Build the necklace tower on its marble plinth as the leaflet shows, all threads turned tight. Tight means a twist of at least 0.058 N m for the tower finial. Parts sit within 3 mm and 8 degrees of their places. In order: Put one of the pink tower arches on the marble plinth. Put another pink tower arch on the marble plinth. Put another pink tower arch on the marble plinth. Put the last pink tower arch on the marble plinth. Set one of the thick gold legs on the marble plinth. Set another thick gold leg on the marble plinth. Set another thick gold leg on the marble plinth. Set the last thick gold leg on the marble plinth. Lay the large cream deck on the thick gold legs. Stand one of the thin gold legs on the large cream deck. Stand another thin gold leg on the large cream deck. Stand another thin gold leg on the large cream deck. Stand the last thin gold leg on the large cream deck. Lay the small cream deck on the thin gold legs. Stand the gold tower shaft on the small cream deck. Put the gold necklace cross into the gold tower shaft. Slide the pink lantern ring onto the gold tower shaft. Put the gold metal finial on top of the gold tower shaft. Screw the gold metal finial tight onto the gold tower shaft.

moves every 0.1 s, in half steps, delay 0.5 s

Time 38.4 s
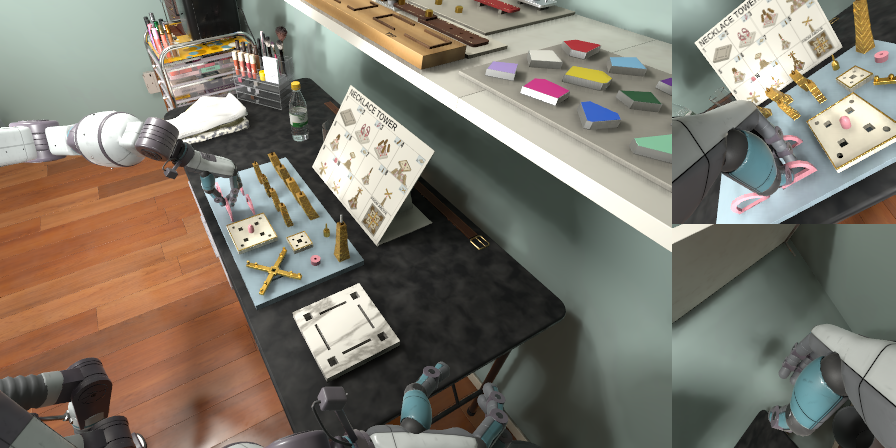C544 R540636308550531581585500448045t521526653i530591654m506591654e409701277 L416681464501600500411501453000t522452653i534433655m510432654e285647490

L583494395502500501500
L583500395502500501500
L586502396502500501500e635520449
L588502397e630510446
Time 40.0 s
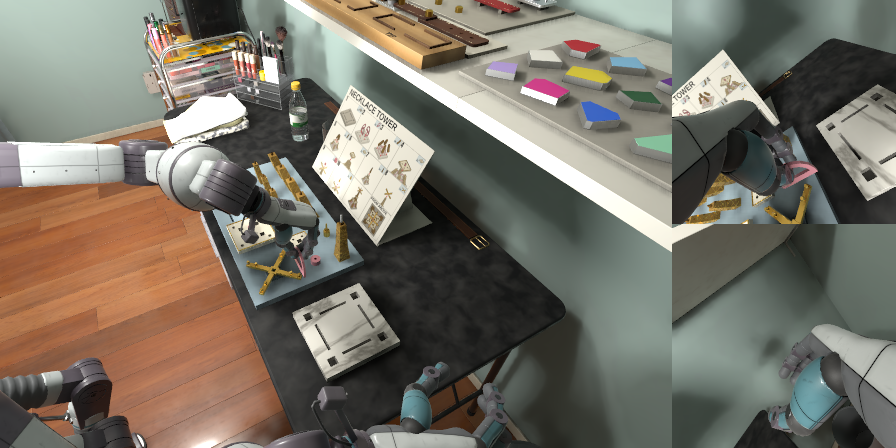C544 R540636308550531581585500448045t521526653i530591654m506591654e409701277 L480667397498600505412500453000t522452653i534433655m510432655e378644455

L565536464e545432459
L535538482e520474476
L512526499
L502512501
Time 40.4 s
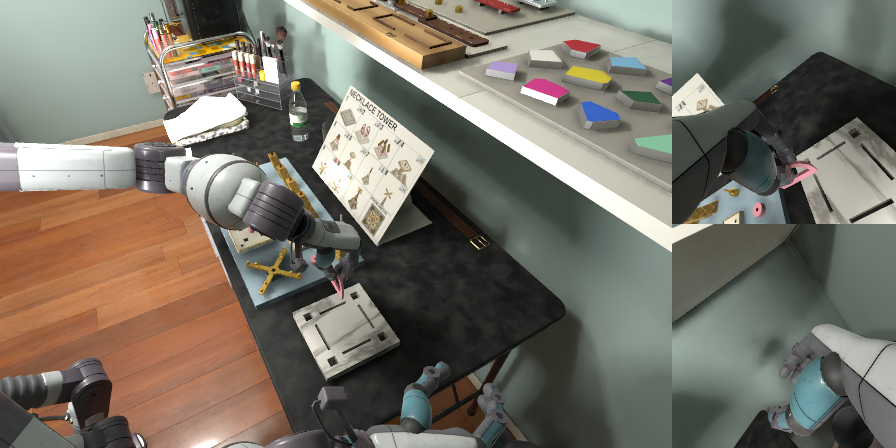C544 R540636308550531581585500448045t521526653i530591654m506591654e409701277 L502669381497600506412500453000t522452653i534433655m510432655e396631440

R498500501
hold
Lt503483494m498508496
L500502500502500499500
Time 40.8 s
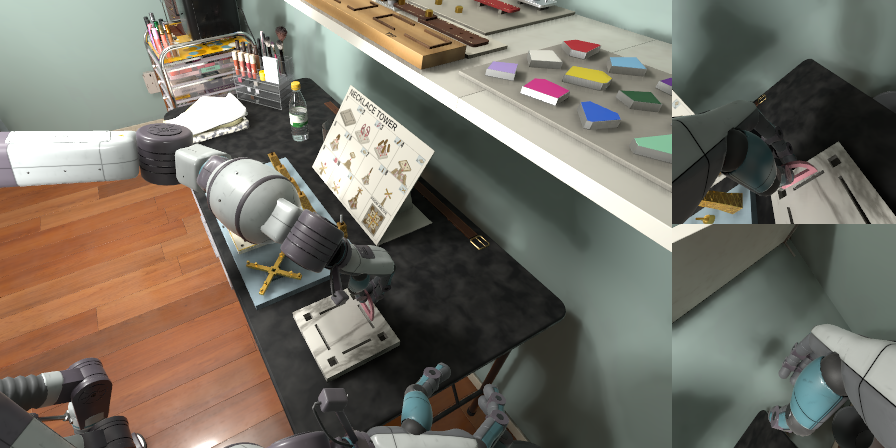C544 R541636308550531581585500448045t521526653i530591654m506591654e409701277 L513675374497600507412500453000t522452653i534433655m510432655e402622433

L498508501503498497500
L498512499505498497500
L496514499505498497500
L497512497505498495500
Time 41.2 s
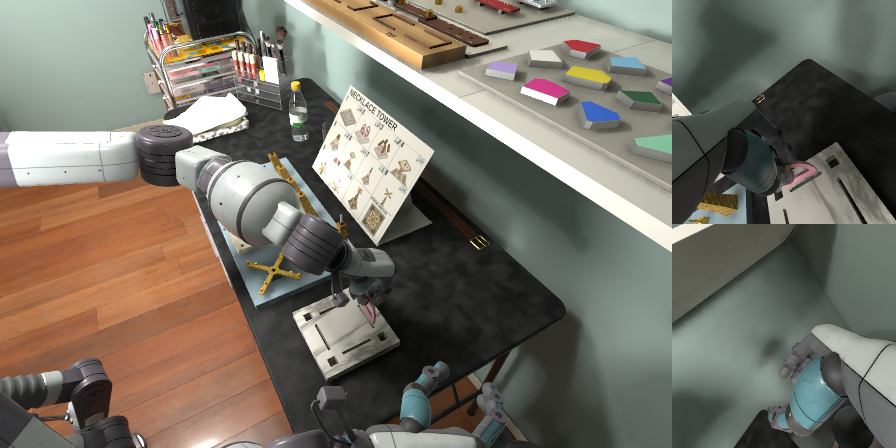C544 R540636308550531581585500448045t521526653i530591654m506591654e409702277 L514676374498600506412501453000t522452653i534433655m510432655e402623433

L498512499
L499512498
L501510498
L503506495
